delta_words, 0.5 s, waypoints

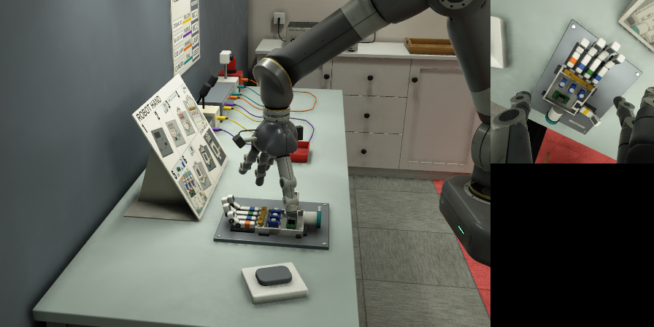R 70 547 1176, 0 100 -1, -37 1 93, 152, tips 0 -90 177, 30 125 157, 0 89 179, -30 124 157. Camera 643, 0 38 93, 100 0 0

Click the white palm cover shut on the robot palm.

R left 1 up 14 near 9 ccw 1 tipleft 1 close 17t500509498i500501500m500488499r500500501
